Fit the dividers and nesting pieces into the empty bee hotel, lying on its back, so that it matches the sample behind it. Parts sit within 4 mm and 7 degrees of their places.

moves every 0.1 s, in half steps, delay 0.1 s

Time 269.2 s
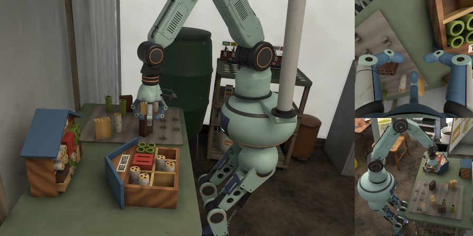C525 R481612484500600499421499439045t500470632i526515632m474516632e529482512

R489504602503462501500
R489510589503464501500
R491518574503468501500
R493526548502478499500
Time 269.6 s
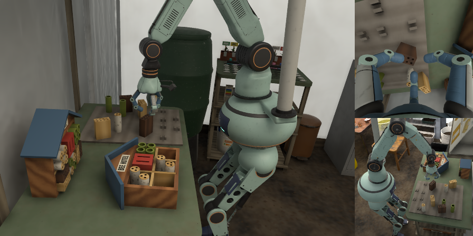C525 R479613505499600499440499420045t500470632i526515632m474516632e528481522

R497528524500488500500
R500518509501494502500
R501506502
hold
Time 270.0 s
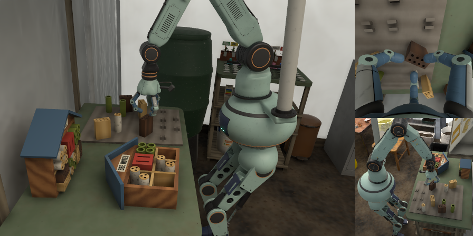C525 R478618513499600500450499413045t500470632i526515632m474516632e525483524

hold
R497518499
R497532499t500503500i496498500m504497500
R500526500
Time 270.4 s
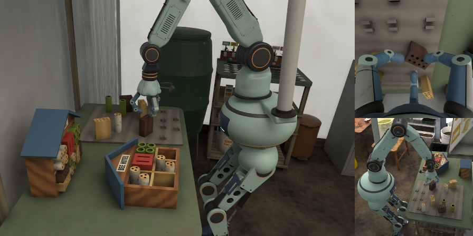C525 R478619512499600500450499413045t500470632i526515632m474516632e524484524

Rt500503500i496498500
Rt500505500i496497500m504498500
Ri496497500m504498500
Rt500504500i496497500m504498500
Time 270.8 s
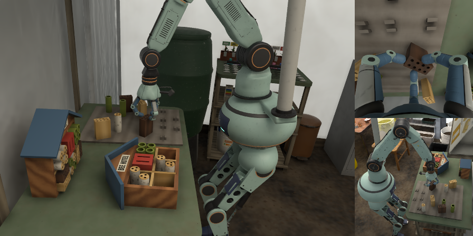C525 R478623512499600500450499413035t500474632i522513632m478513632e522486523

Rt500500501i500501500m499500500
Rt500500499i497499498m503499498
Rt500502498i494497497m506497497
Rt500504497i492496496m508496496
R500496500
R500478500
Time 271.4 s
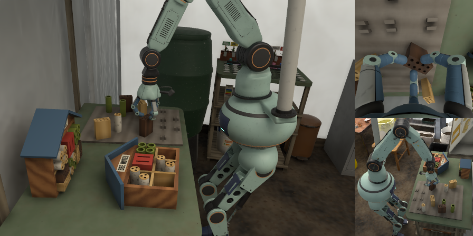C525 R478623512499600500450499413032t500476632i521511632m479511632e522486523

R499454498
R500426500
R501406497t500503499
R507408483499506498500
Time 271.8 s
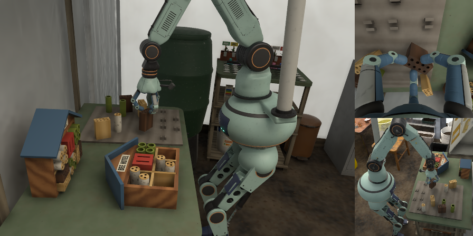C525 R478613512499600500450499413032t500476631i521511633m479511633e528480524

R513422464499514498500
R525448435502530499500
R535470410502546499500
R542486398500556500500
